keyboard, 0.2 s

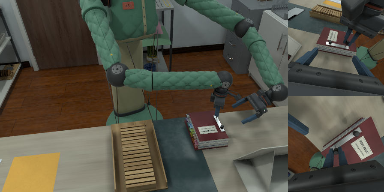R 354 909 1001, 0 100 0, -29 0 -96, 15. L 454 885 964, -84 54 -10, -12 0 99, 110. Base. Camera 1012, -2 62 79, 100 3 0

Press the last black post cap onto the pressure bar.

R> d2 f4 x15
